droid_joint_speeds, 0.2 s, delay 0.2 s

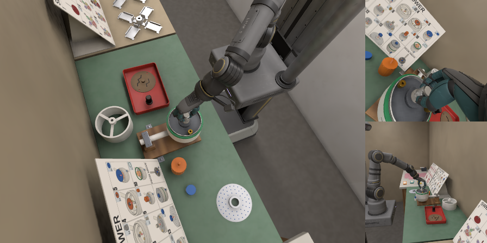R joints -54 2 -17 119 -40 35 69, 427 205 163, 1 1 -100, 100 -5 1, 16, tips 14 25 104, 21 53 105, 5 53 105. Torso joints 500. Base. Camera 575 450 804, -19 -33 -92, -93 37 5

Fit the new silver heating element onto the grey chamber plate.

[-0.06, 0.24, 0.03, -0.29, 0.10, 0.54, 0.55, 0.99, 0.000, 0.000, 0.000, 0.000, 0.000, 0.000, 0.000, 0.000, 0.000, 0.000, 0.000, 0.000, 0.00]
